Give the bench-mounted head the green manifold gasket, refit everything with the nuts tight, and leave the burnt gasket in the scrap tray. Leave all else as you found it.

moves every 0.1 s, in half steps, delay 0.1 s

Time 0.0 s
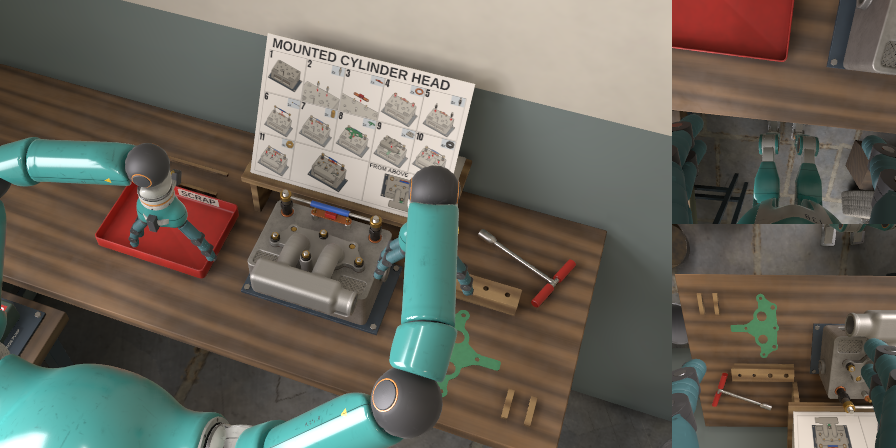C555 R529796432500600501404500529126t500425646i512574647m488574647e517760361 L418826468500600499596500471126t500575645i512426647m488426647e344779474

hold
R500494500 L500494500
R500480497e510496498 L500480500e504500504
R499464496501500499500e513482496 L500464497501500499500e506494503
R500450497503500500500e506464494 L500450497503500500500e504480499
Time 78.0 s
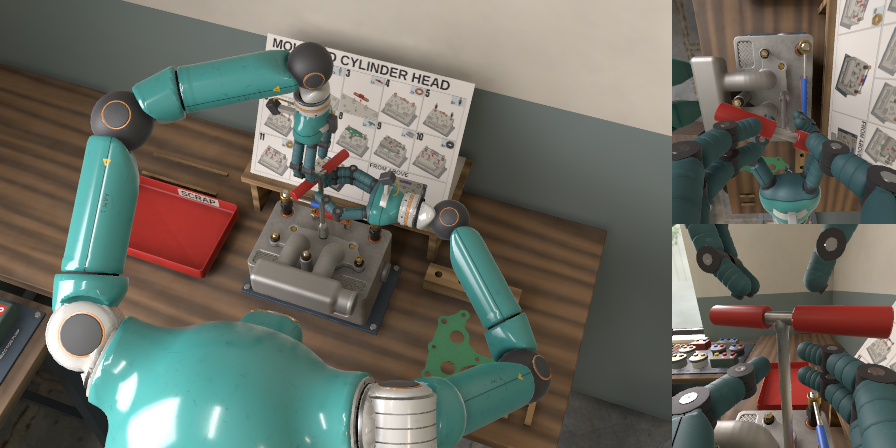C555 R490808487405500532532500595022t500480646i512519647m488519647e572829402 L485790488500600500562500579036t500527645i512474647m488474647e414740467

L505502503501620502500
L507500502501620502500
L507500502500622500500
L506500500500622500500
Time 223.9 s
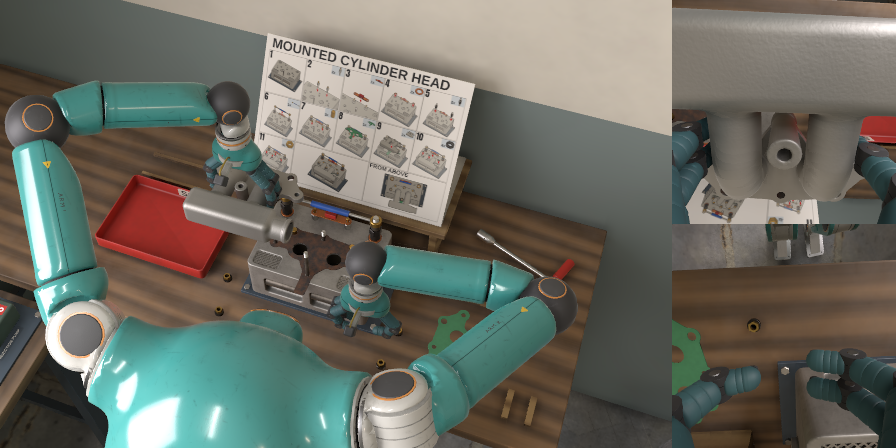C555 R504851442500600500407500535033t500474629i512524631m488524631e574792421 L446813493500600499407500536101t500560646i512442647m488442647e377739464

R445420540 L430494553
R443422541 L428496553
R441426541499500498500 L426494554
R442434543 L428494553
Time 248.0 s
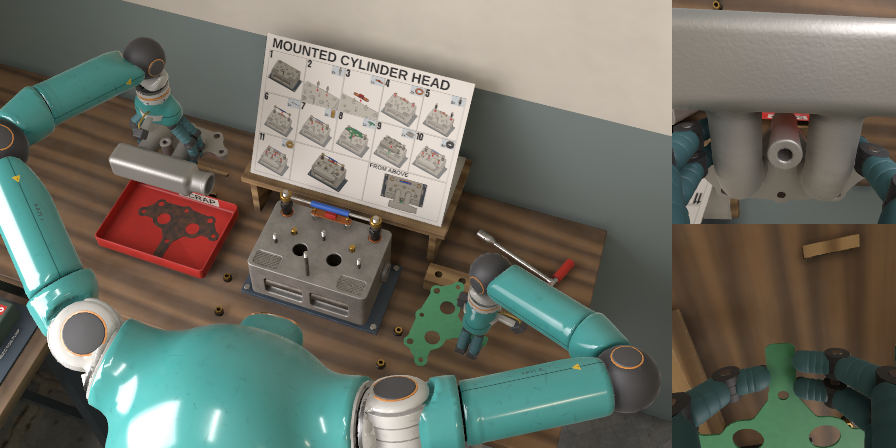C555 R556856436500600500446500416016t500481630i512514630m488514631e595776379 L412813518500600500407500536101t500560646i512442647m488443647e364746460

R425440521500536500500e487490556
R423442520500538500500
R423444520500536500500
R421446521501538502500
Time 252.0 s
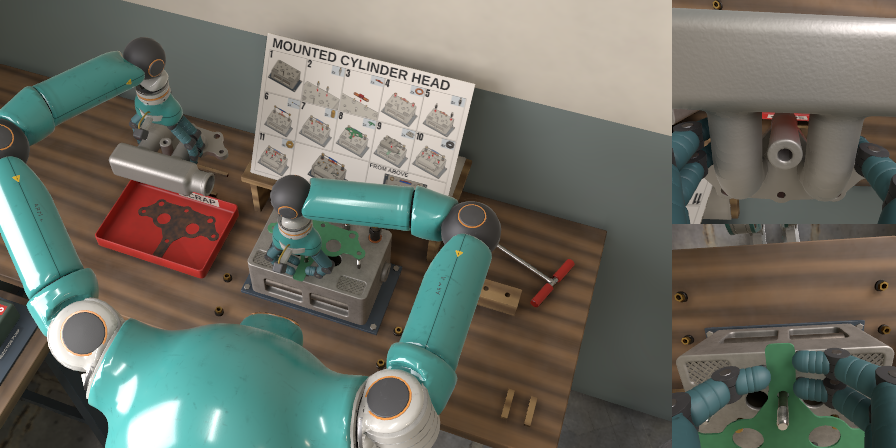C555 R478840462501600500407501536016t500481630i512514630m488514631e547776439 L412814518500600500407500536101t500560646i512442647m488443647e364746460

R499520498
R499516498
R499518498
R500518500
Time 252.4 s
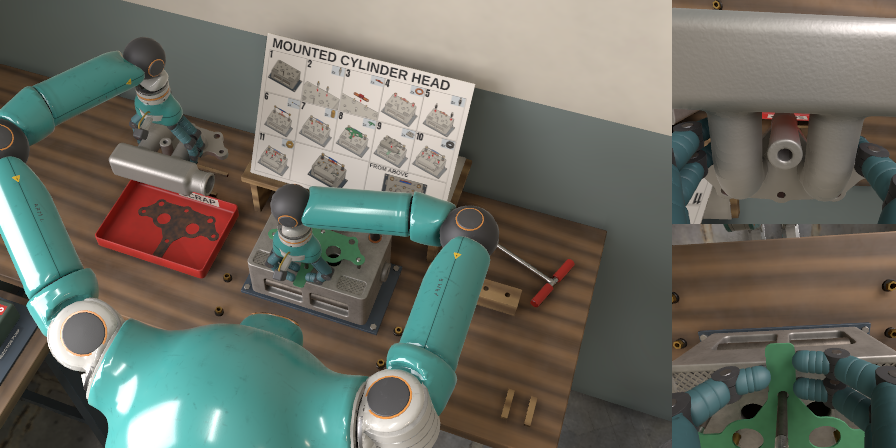C555 R478844462502600501407501537016t500481630i512514630m488514631e547779439 L412813518500600500407500536101t500560646i512442647m488443647e364746460

R500516500
R500514500
R499516498
R499516498
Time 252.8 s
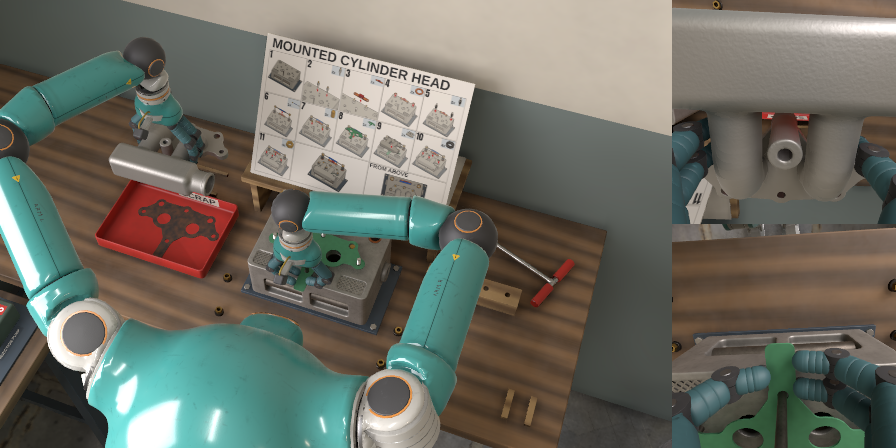C555 R478848462502600501407501537016t500481630i512514630m488514631e547781439 L412814518500600500407500536101t500560646i512442647m488443647e364746460

R501516498
hold
R500502500
hold
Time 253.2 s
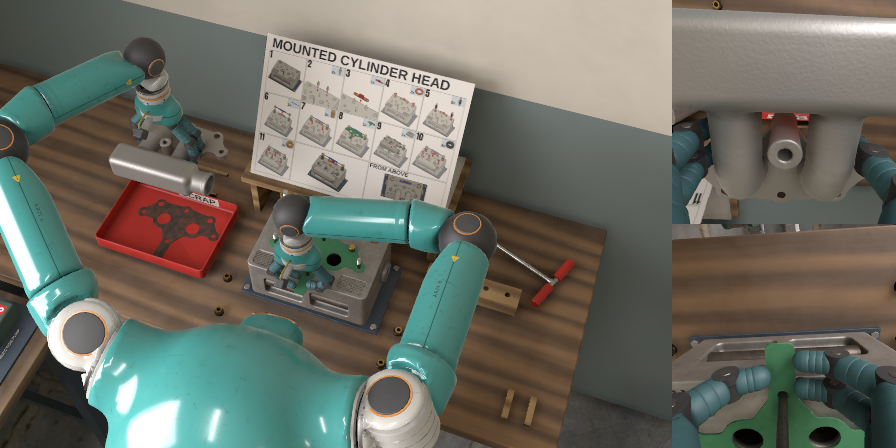C555 R478850462502600501407501537016t500481630i512514630m488514631e547782439 L412814518500600500407500536101t500560646i512442647m488443647e364746460

hold
Rt500505497i500496498m500495497
Rt500502499i500499499m500498499
Rt500499500i500501500m500501500
Rt500498500i500502500m500502500
Rt500496500i500504500m500504500
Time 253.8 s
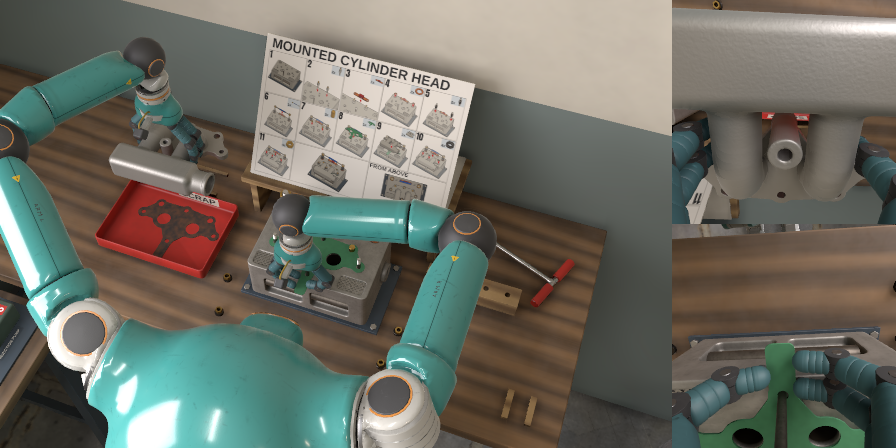C555 R478850462502600501407501536016t500481630i512514630m488514631e547782439 L412814518500600500407500536101t500560646i512442647m488443647e364746460

Rt500495500i500507500m500507500
Rt500497500
Rt500499500
hold
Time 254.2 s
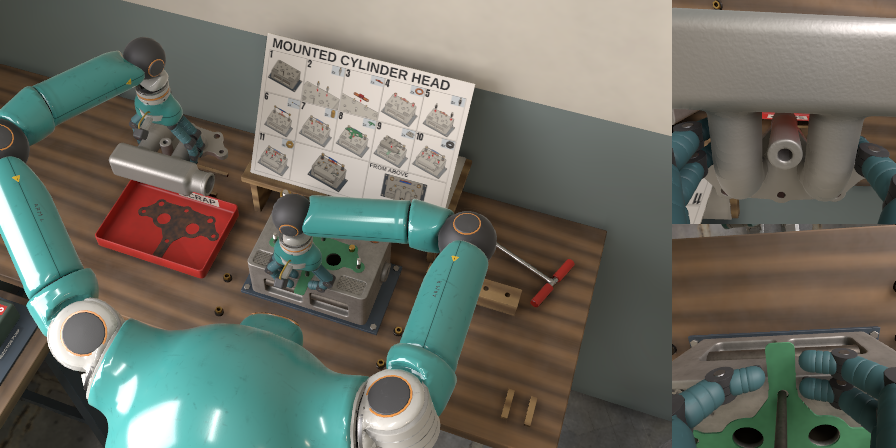C555 R478850462502600501407501536027t500477630i512520630m488520631e547782439 L412814518500600500407500536101t500560646i512442647m488443647e364746460

hold
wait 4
R499496498
R501472498e501478498
R502442499e503460497
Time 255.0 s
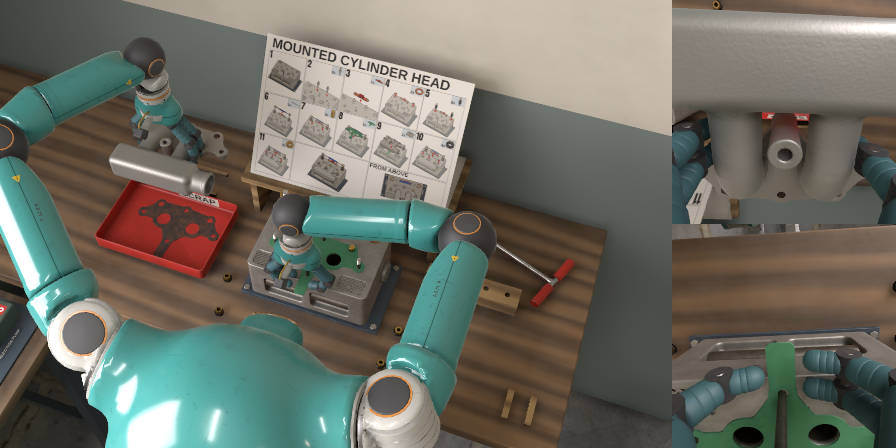C555 R478848462502600501407501537028t500477630i512522630m488521631e547781439 L412814518500600500407500536101t500560646i512442647m488443647e364746460

R502416499e503448497
R505408496e505448495
R522420483
R543446467 L503492497
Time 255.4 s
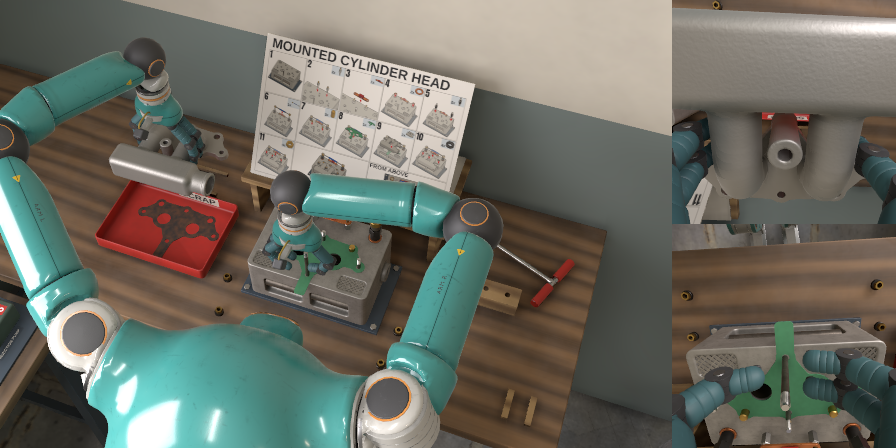C555 R480829460501600502407501536028t500477630i512522630m488521631e550770437 L412813518500600500407500536101t500560646i512442647m488443647e364746460

R562486453 L520496484
R572518446 L539496470
R567552450 L557494459
R558574456498498501500 L567494450
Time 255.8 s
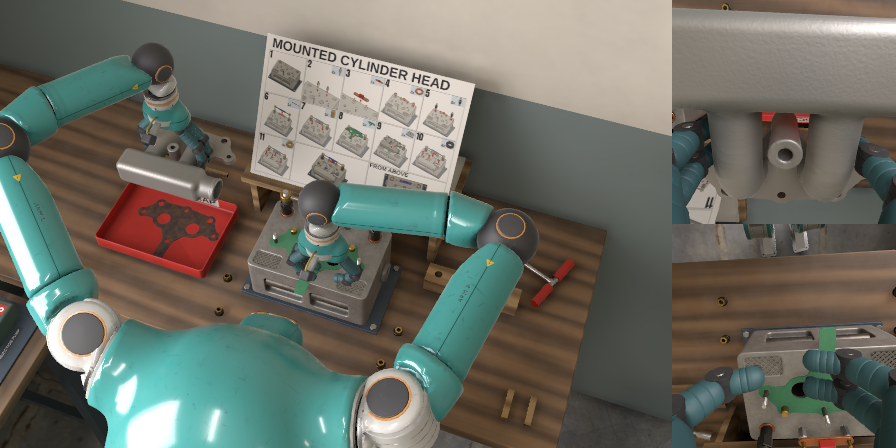C555 R493832450501600502407501537028t500477630i512522630m488521631e564771429 L419814512500600500407500536101t500560646i512443647m488443647e366745460

R551584460 L572496446
R550584463e547540462 L572498446
R550582463501500502500e544538458 L570498447
R548582463e541540455 L570496447
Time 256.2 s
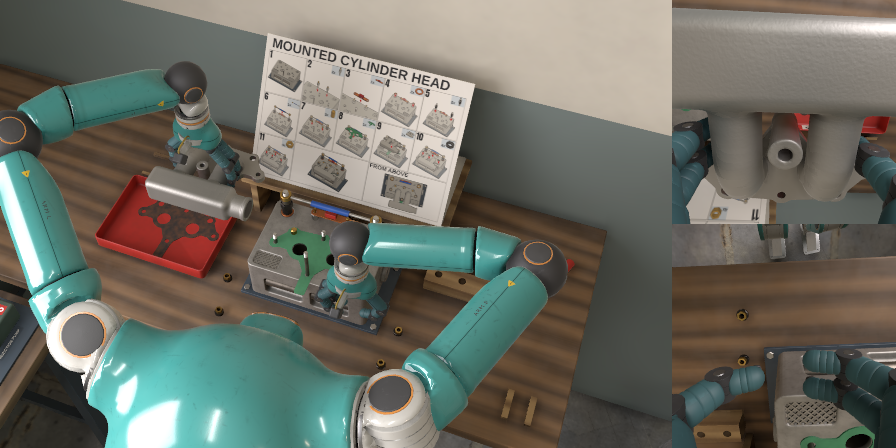C555 R504851442501600501407500536028t500477630i512522630m488521631e574781421 L435815501500600500407500536101t500560646i512443647m488443647e372743462

R547582462498500501500 L570496447
R546576464 L570494447502500499500
R537562471 L571498449e550482507
R527544480 L571498449e554482505
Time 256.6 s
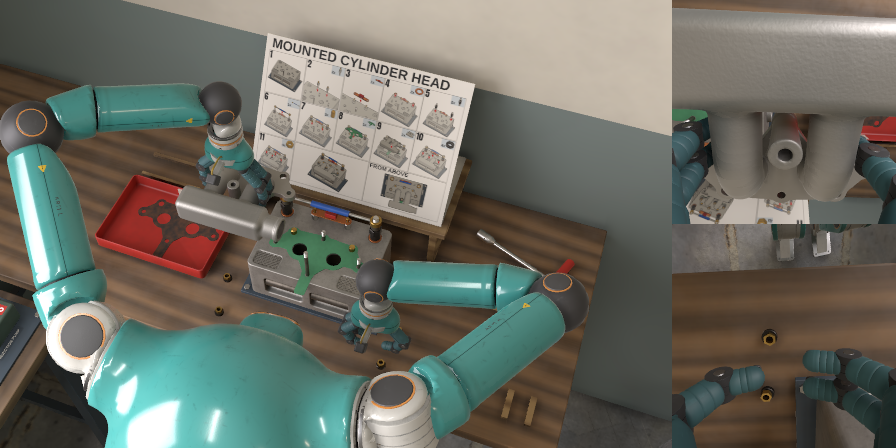C555 R514867434500600500407500536028t500477630i512522630m488521631e581789411 L450815490500600501407499536101t500560646i512443647m488443647e382739464

R515524487 L568498447e557484504
R503506497501498502500 L568496447
L570496447499498498500
R500500500500500500500 L567498450
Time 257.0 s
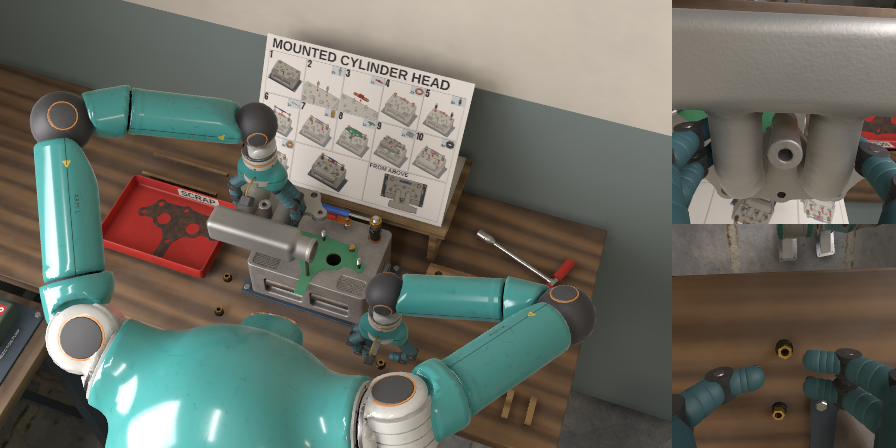C555 R516870433500600500406500535028t500477630i512522630m488521631e583790409 L466816478500600501407500536101t500560646i512443647m488443647e395737465

L556498457500500500500
L544498466
L538498473
L531498477
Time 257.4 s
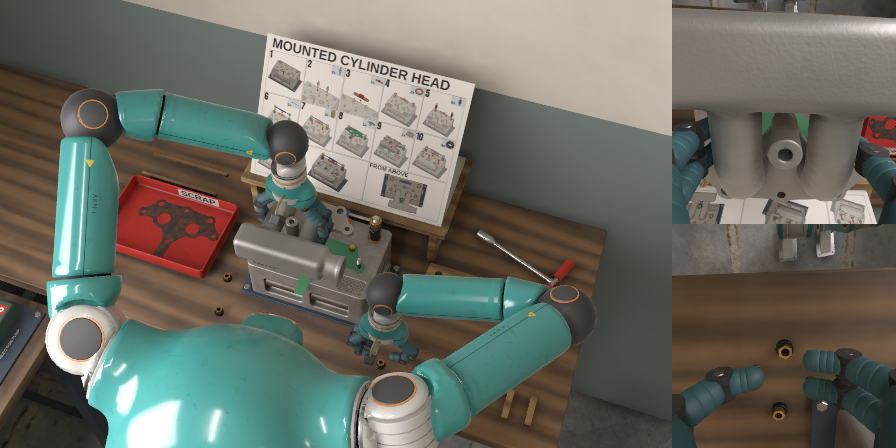C555 R516870433500600500406500535028t500477630i512522630m488521631e583790409 L476817470499600501407499535101t500560646i512443647m488443647e405736465

L522498483
L514500490
L507502496
L503506497
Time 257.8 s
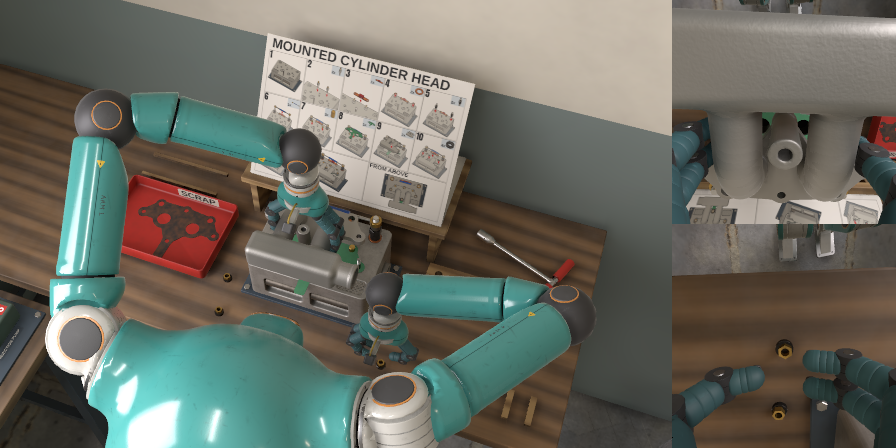C555 R516870433500600500406500535028t500477630i512522630m488521631e583790409 L480818468500600501407499536101t500560646i512443647m488443647e409736465

L499508498
L499510498
L500512500
L500510500
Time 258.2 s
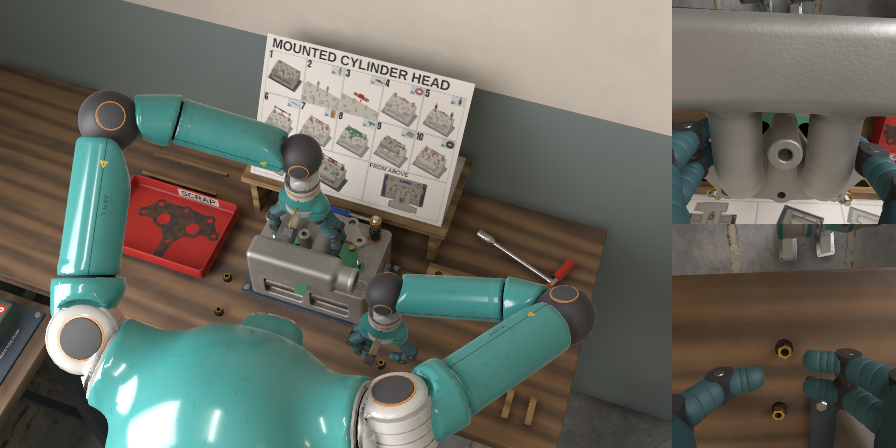C555 R516870433500600500406500535028t500477630i512522630m488521631e583790409 L480821468500600501407500536101t500560646i512443647m488443647e410737466

L500506500
hold
L499494498
hold
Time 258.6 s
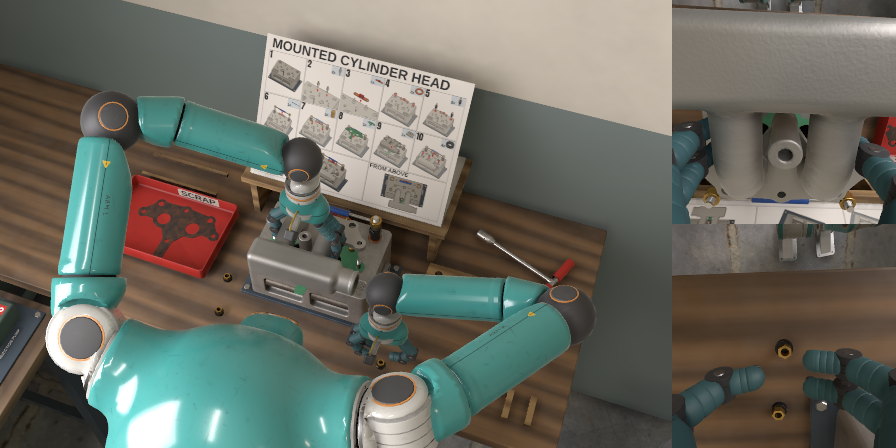C555 R516870433500600500406500535028t500477630i512522630m488521631e583790409 L480823468500600500407500536101t500560646i512443647m488443647e410738466

R500502500500502500500 L500496500
R500514500500512500500 L500510500
R498530501500520500500 L500526500
R498538501500514500500 L499536498
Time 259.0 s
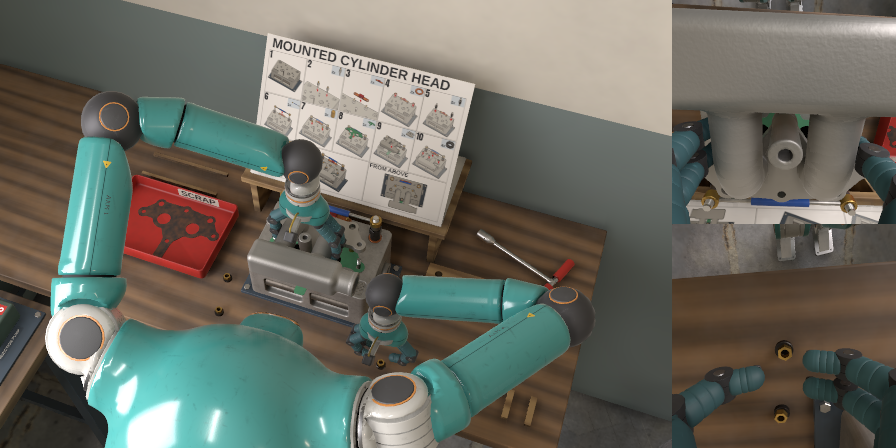C555 R516873433500600500409500542028t500477630i512522630m488521631e582793409 L480826468500600500407500536101t500560646i512443647m488443647e411740467

R500540500 L500534500
R499534498 L502524499
R498526499 L500516500
R500514500 L499512498
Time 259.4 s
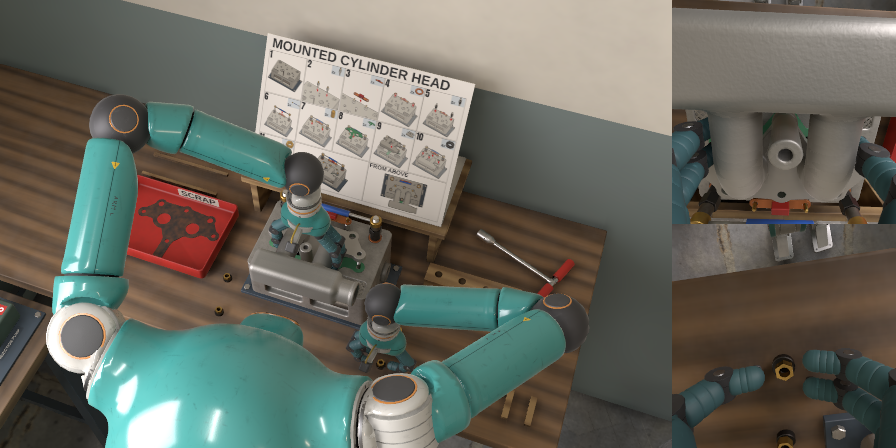C555 R516880433500600500410500544028t500477630i512522630m488521631e581798409 L480833468500600501407500536101t500560646i512443647m488443647e412743468

L499512498
L501506502
hold
hold
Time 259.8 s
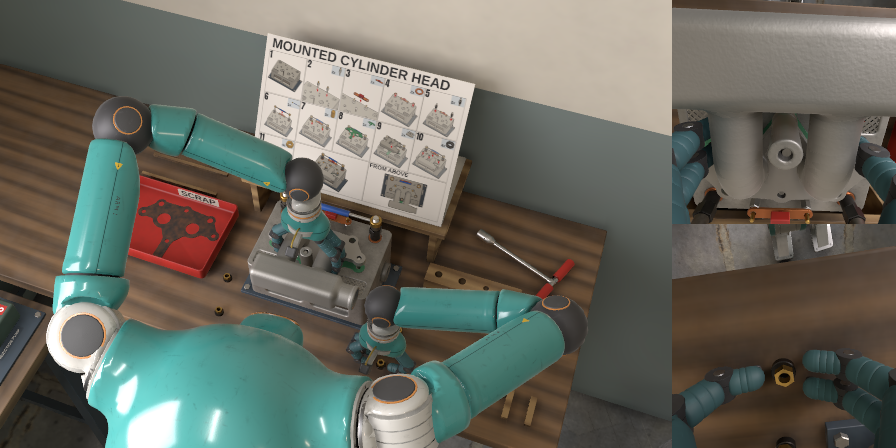C555 R516881433500600500410500544028t500477630i512522630m488521631e581798409 L480835468500600500407500536101t500561646i512443647m488443647e413744469

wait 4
Lt500463498i500530499m500528499
hold
hold
Rt500507500i500495500m500495500 L500500500
L500508500
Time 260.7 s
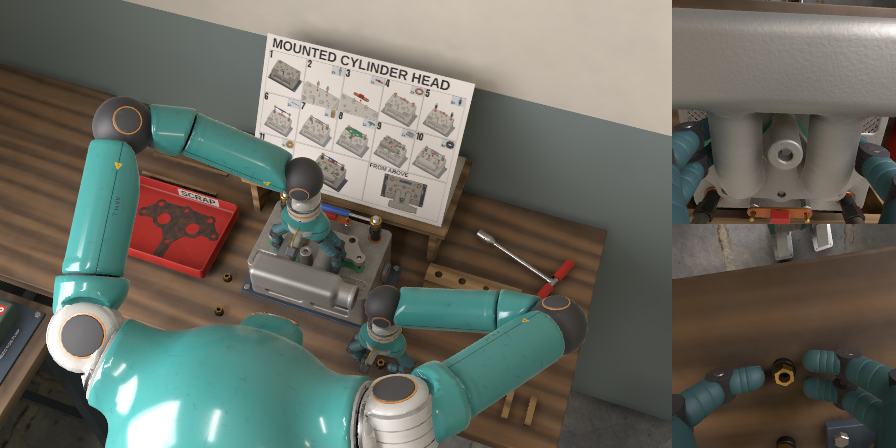C555 R516881433500600500410500544026t500478630i512521630m488521631e581798409 L480835468500600501407500536101t500560646i512443647m488443647e413744469

Rm500495500 L500512500
Rt500503500i500495500m500495500 L502512499
Rt500502500i500495500m500495500 L502510499
Rt500502500i500495500m500495500 L500510500
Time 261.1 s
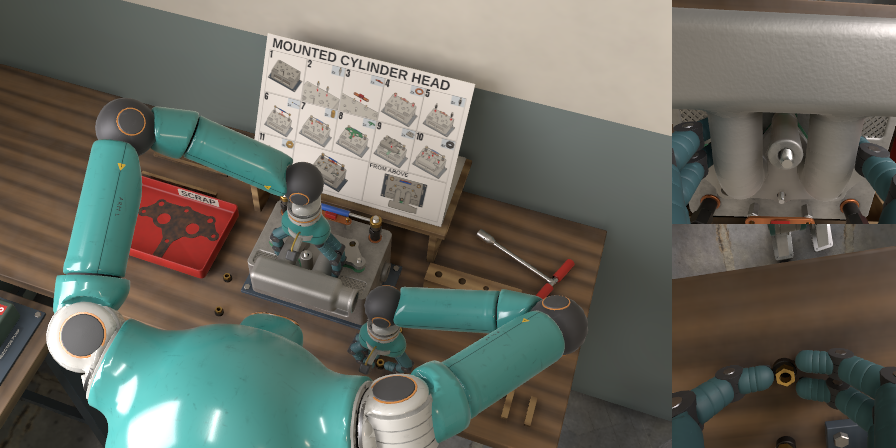C555 R516881433500600500410500544014t500484630i512515630m488515631e581798409 L480839468500600500407500536101t500560646i512443647m488443647e414746469

Rt500503500i500495500m500495500
Rt500504500i500495500m500495500
Rt500501500i500498500m500497500 Lt500463496i500529498m500527498
Rt500502498i500498499m500498498
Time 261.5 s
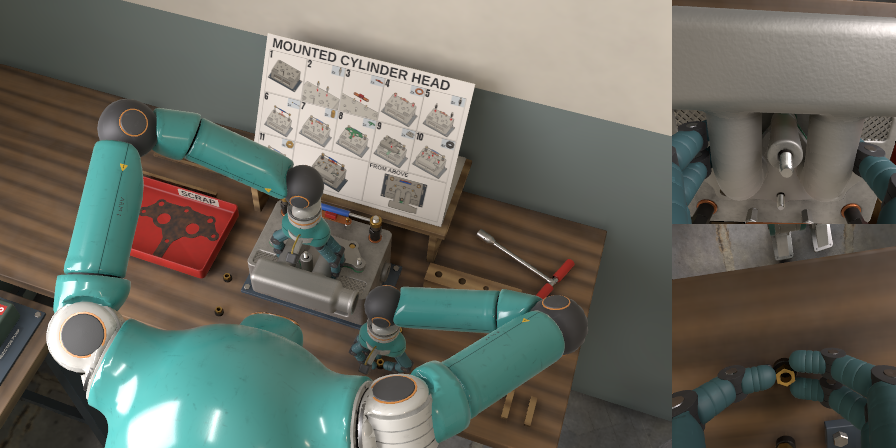C555 R516881433500600500410500544010t500485631i512512631m488512632e581798409 L480840468500600501407499536094t500557646i512446647m488446647e414746470

Rt500504496i500497497m500496497 L502500499t500471499i500522500m500521500
Rt500506495i500495496m500495496 Lt500490501i500508501m500507501
Rt500507496i500494497m500493497 Lt500499500i500499500m500499500
R500502500 Lt500502500i500497500m500496500
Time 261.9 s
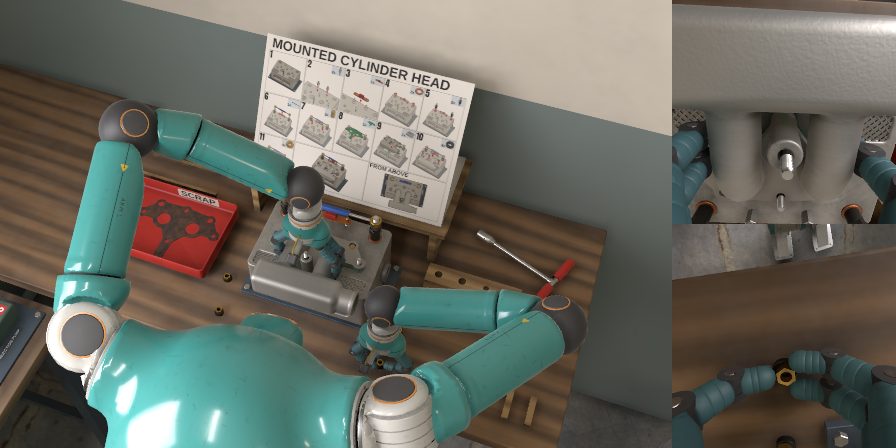C555 R516881433500600500410500544010t500485629i512512630m488512631e581798409 L480841468499600501407499536096t500558646i512446647m488446647e414747470

L500498500t500505500i500494500m500494500
Lt500512500i500487500m500486500
Rt500504499 Lt500514500i500484499m500484499
Rt500503500i500497499m500497499 Li500487499
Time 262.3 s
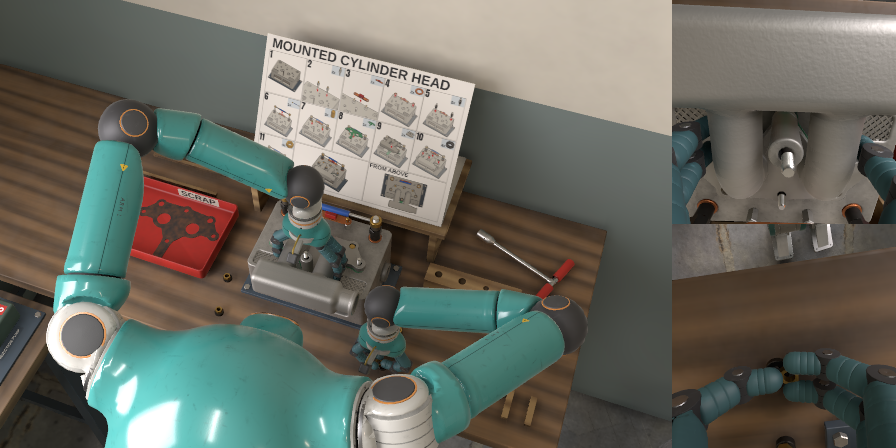C555 R516881433500600500410500544000t500491626i512507628m488506629e581798409 L480840468500600501407500536121t500570645i512432647m488432647e414747470

hold
Rt500502500i500497499 Lm500498500
Ri500496499m500497499
Rt500503500
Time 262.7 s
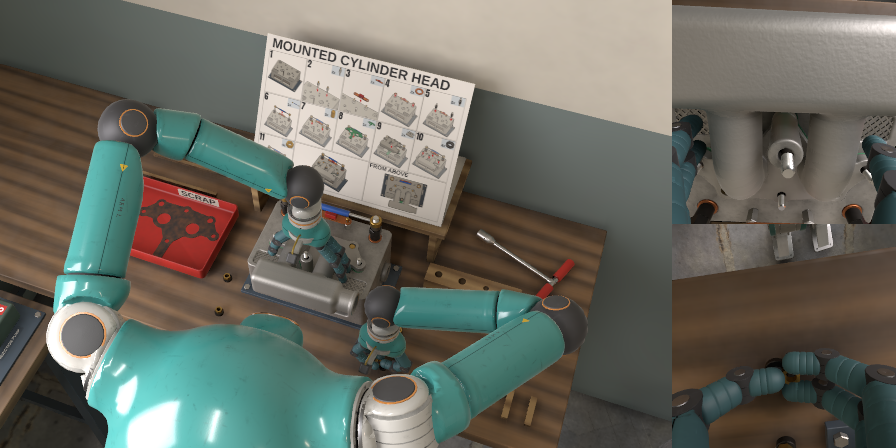C555 R516881433500600500410500544000t500492626i512507629m488506629e581798409 L480840468500600501407500536126t500575645i512426646m488426646e414747470

hold
hold
hold
Rt500502499i500497498m500498499
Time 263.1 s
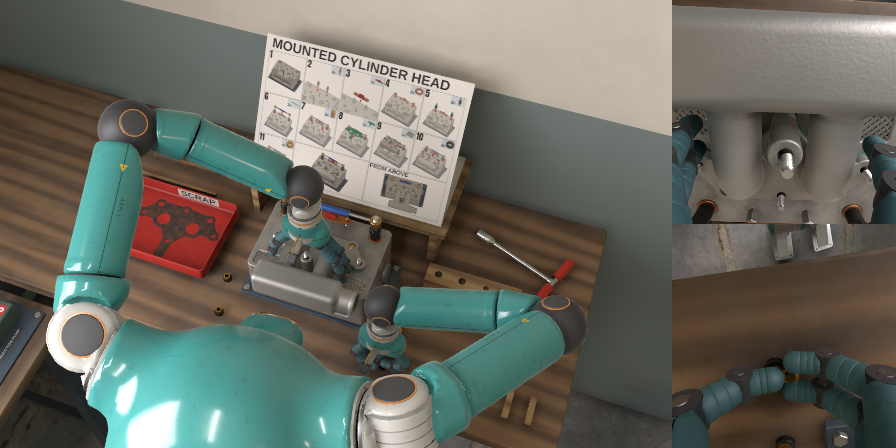C555 R516881433500600500410500544000t500491627i512508630m488506630e581798409 L480840468500600501407500536126t500575645i512426646m488426646e414747470

Rt500496501i500504500m500505500
Rt500489502i500511501m500512501
Rt500486504i500513501m500514501
Rt500486504i500512501m500513501
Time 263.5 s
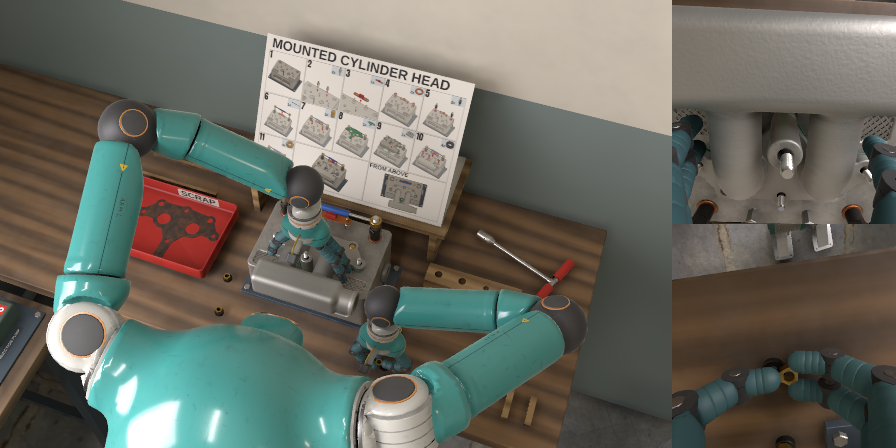C555 R516881433500600500410500544017t500483627i512518631m488517631e581798409 L480840468500600501407500536126t500575645i512426646m488426646e414747470

Rt500488504i500506500m500507500
Rt500490504
Rt500491503
Rt500493503
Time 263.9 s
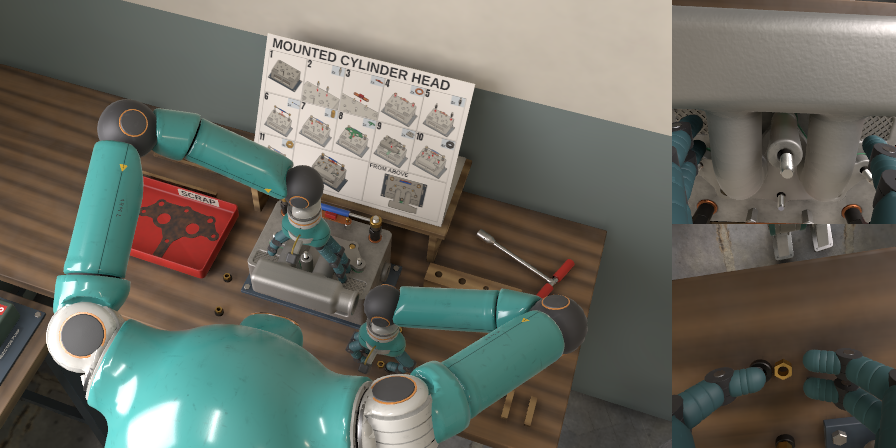C555 R516881433500600500410500544028t500477628i512522631m488522630e581798409 L480840468500600501407500536126t500575645i512426646m488426646e414747470

hold
Rt500496504 L500488500
Rt500497504m500499500 L500466500
Rt500498504 L500446500
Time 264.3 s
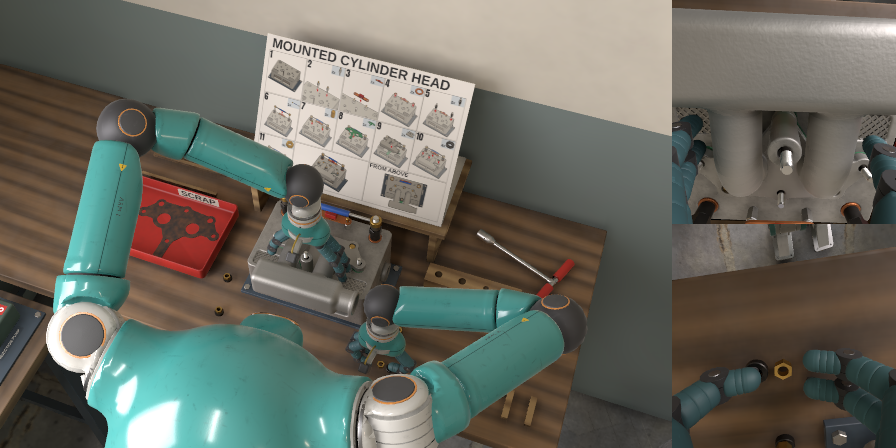C555 R516880433501600500410501544030t500474629i512522630m488522630e581798409 L480837468500600501407500536126t500575645i512426646m488426646e413745469

L501440502
Rt500499504 L501442502e489466484
Rt500499504 L502448499e490472486
Rt500499504 L502460499e493480490
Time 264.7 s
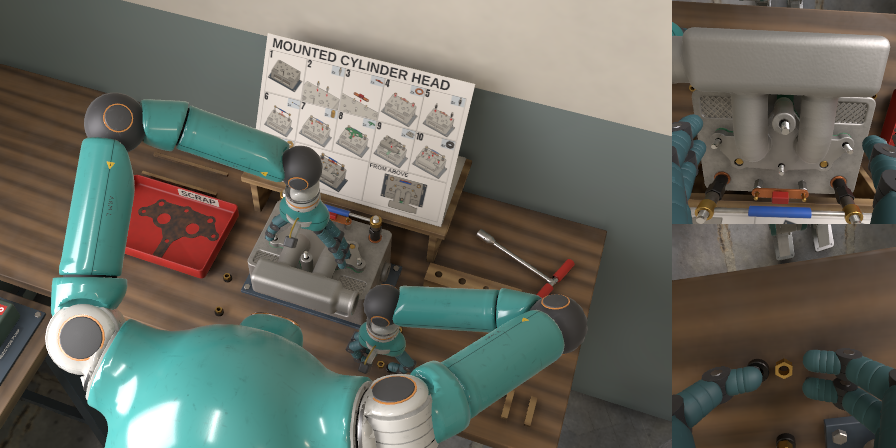C555 R516880433501600500410501544029t500476629i512522630m488521630e581798409 L480825468500600501407500536126t500575645i512426646m488426646e410739466

Rt500499504 L500482500
Rt500499503
Rt500499503
Rt500499503
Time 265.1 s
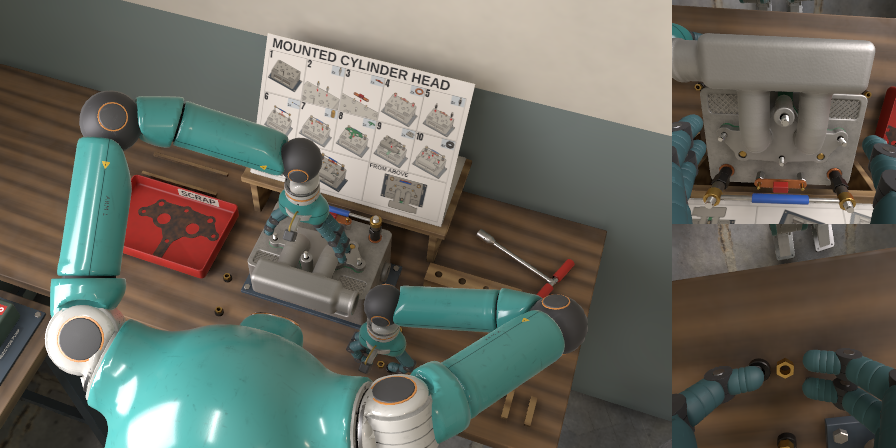C555 R516880433501600500410501544028t500476630i512522630m488521630e581798409 L480823468500600501407500536126t500575645i512426646m488426646e410738466

Rt500500503
hold
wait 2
Rt500499503
hold
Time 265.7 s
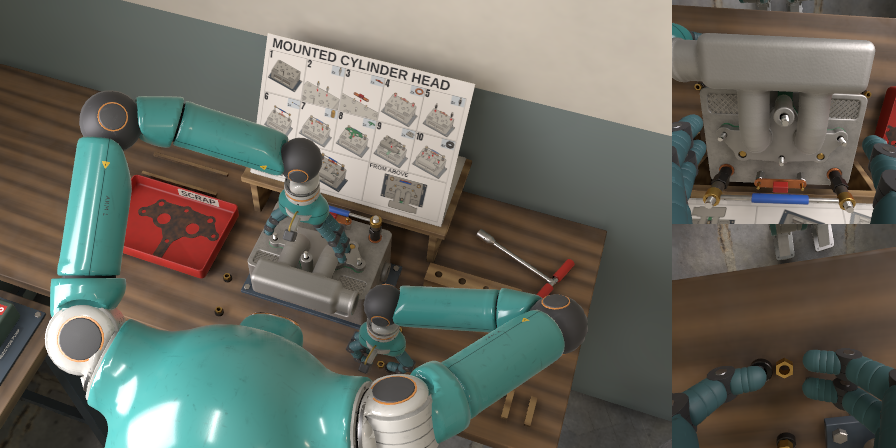C555 R516880433501600500410501544026t500478630i512522630m488521630e581798409 L480823468500600501407500536126t500575645i512426646m488426646e410737466

Rt500498503
hold
Rt500497503
hold
R500506500 L500500500500502500500t500495500i500505500m500505500
R500498500t500497503 L492500500500516500500t500487500i500513500m500512500
R500488500 L482502501500534500500m500512500
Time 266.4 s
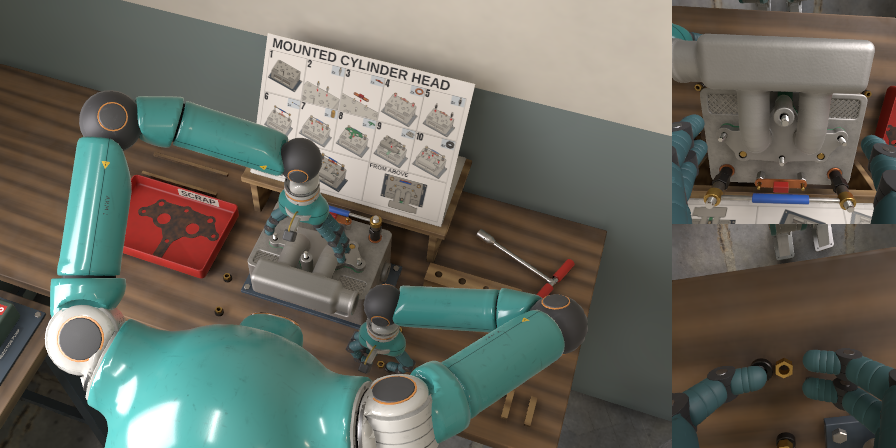C555 R516880433500600500410501544027t500478631i512522630m488521630e581798409 L479823468500600501408500540122t500570646i512431647m488431647e409738466

R500482500501498502500t500497502 L473504499500552500500t500490500i500512500m500511500
R498480501501490502500t500500499 L468506497500562500500t500493500i500512500m500511500
R498484501500470500500t500501497 L463508496500566500500t500494500i500512500m500511500
R500490500502450499500t500502497 L464508498500566500500t500495500i500512500m500511500
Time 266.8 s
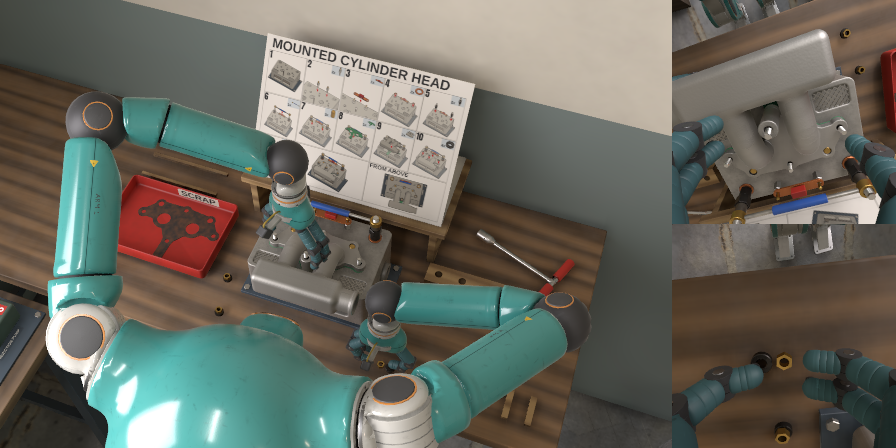C555 R516876433500600500406500535028t500476631i512522630m488521630e582795409 L473824467501600501433500575095t500558646i512447647m488445647e402740468

R500494500500440500500 L464506498500568500500t500494500i500512497m500511499
R500496500500438500500 L464506498501568502500t500493500i500512492m500511495
R500496500500438500500 L463508496501568502500t500492500i500513487m500512490
R499494498500440500500e496478509 L464508498498568501500t500491499i500512487m500513485
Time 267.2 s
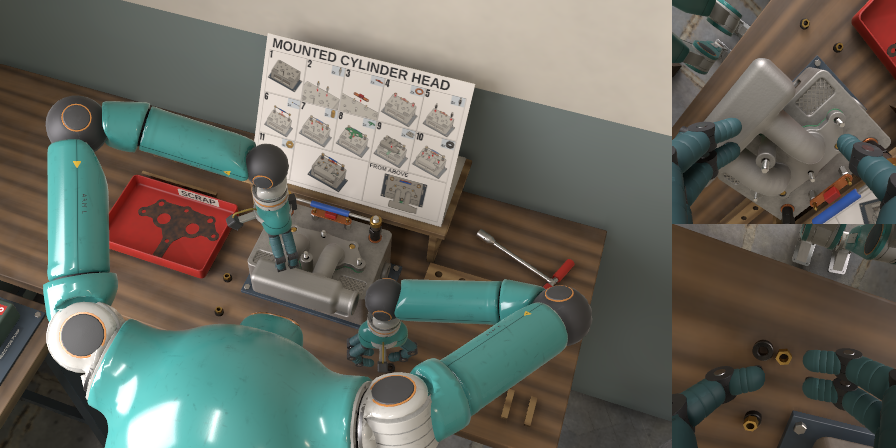C555 R516875433500600500401500490027t500477629i512522630m488521630e582791410 L465825467501600501478499598073t500551646i512462640m488460642e393744469

R499494498499440498500 L464506498498568501500t500491495i500511491m500511488
R500494500501438498500 L464506498500568500500t500491492i500510496m500511493e466510497
R500496500500442500500 L463508496500568500500t500490489i500509499m500510498e465508495
R502496499500450500500 L465506495500566500500t500488488m500506500e465510495
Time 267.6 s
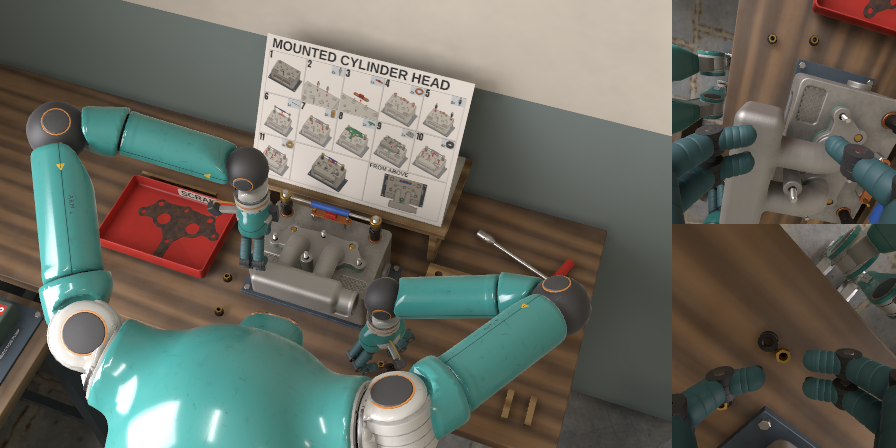C555 R516874433500600500415500448027t500477629i512522630m488521630e581787412 L457826466501600500528499596048t500539638i512475631m488473631e385746468

R502498499500468500500 L466506497501568502500t500489491m500505500e463510496
R500500500 L464506498501568502500t500492495
L464504498500568500500t500494498
L464504498500566500500t500495500
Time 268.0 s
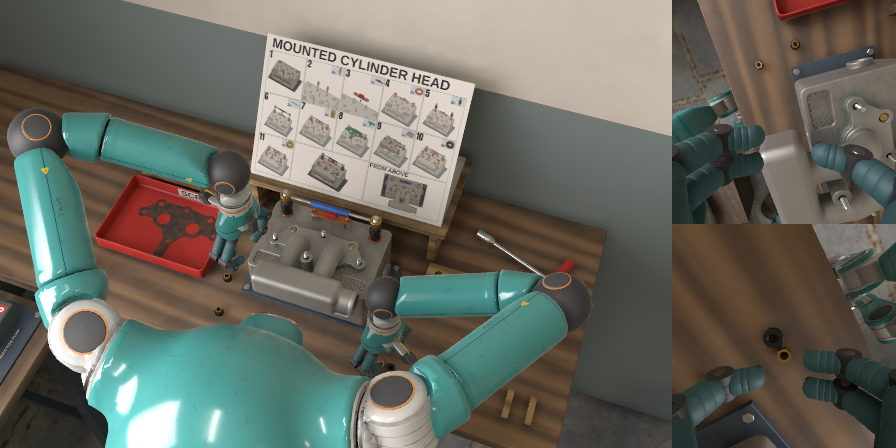C555 R516873433500600500423500436027t500477629i512522630m488521630e581786412 L449827465501600500572499570033t500528629i512478631m488478631e376749467

L466504497501566502500t500495500
L465504495499568502500
L465504495498568501500e463504486
L464504498500568500500
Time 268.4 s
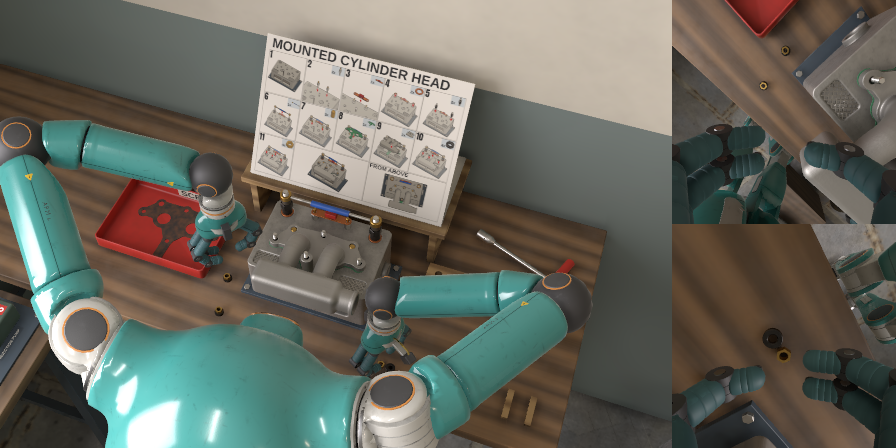C555 R516873433500600500423500436027t500477629i512522630m488521630e581786412 L442828464501600499596500527028t500523629i512478631m488478631e369751465

L466504497501568502500
L470506498501568502500
R500500500 L475510499500562500500
L479516498500552500500
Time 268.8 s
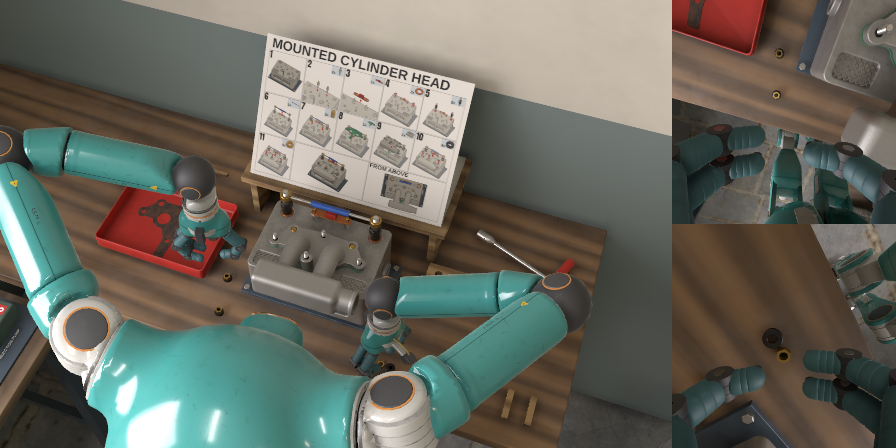C555 R516873433500600500423500437027t500477629i512522630m488521630e581786412 L435830464500600500598500478028t500523629i512478631m488478631e362754462

L483530499500532500500
L485544498e496514501
L492552500
L498552501
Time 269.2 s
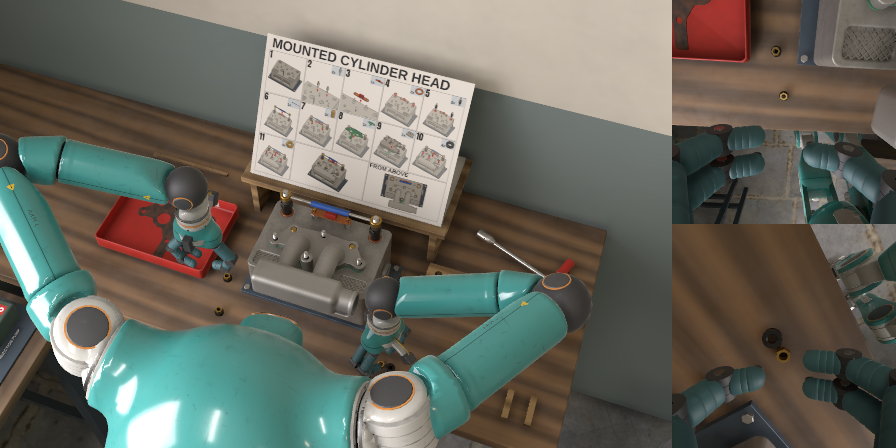C555 R516873433500600500423500437027t500477629i512522630m488521630e581786412 L432838464500600500593500464028t500523629i512478631m488478631e360757462

L500554500
L500554500
L500554500
L500554500
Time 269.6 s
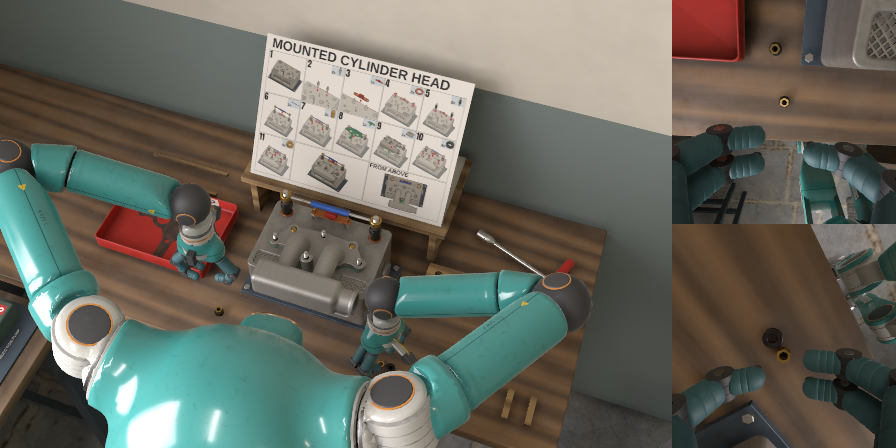C555 R516873433500600500423500437027t500477629i512522630m488521630e581786412 L432850464500600500594500465028t500523629i512478631m488478631e362763465

L501554502
L500554500
L500552500e513526511
L500552500e515524510
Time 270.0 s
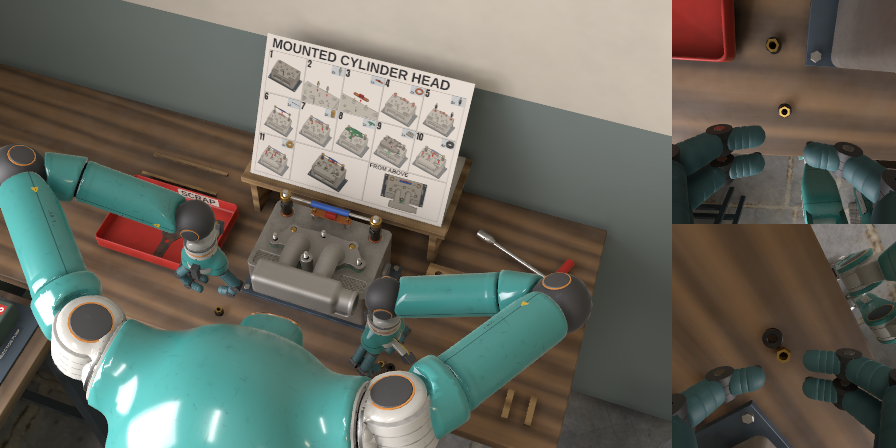C555 R516873433500600500423500437027t500477629i512522630m488521630e581786412 L432861464500600500594500465028t500523629i512478631m488478631e365770468

L500550500
L500544500
L500526500
hold
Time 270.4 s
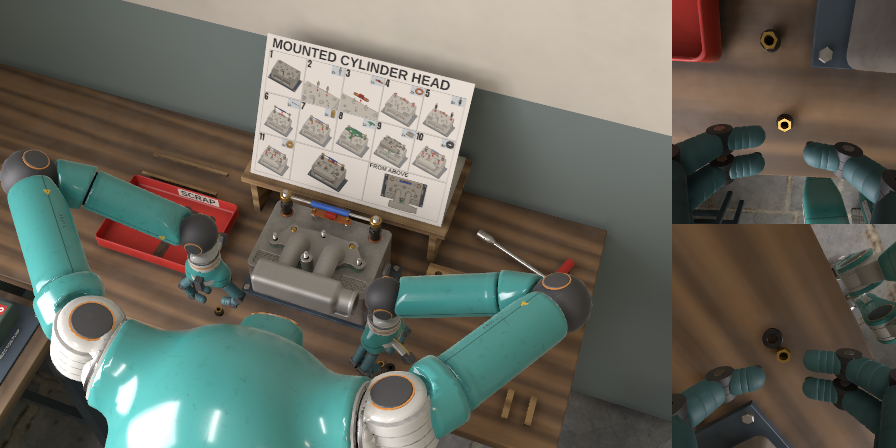C555 R516873433500600500423500437027t500477629i512522630m488521630e581786412 L432870464500600500594500465028t500523629i512478631m488478631e367775469

hold
L500500500
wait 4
R498502501
hold
R500500500
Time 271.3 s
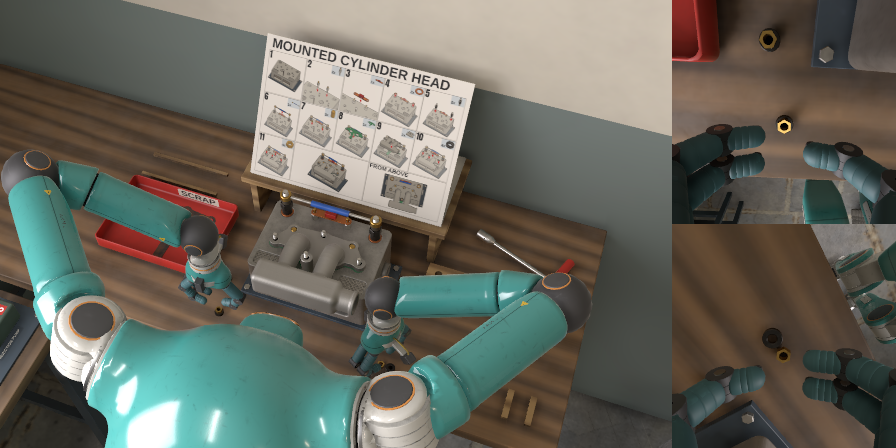C555 R516874433500600500423500436027t500477629i512522630m488521630e581786413 L432870464500600500594500465028t500523629i512478631m488478631e367775469

hold
R501508502500502500500
R501522502500506500500
R500530500500508500500
R500530500500506500500
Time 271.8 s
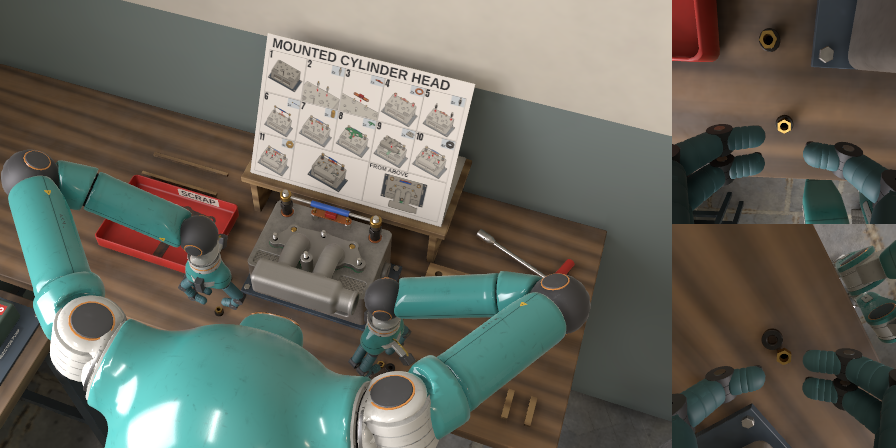C555 R516877433500600500421500439027t500477629i512522630m488521630e580789413 L432870464500600500594500465028t500523629i512478631m488478631e367775469

R500524500500504500500
R500520500
R500514500
hold
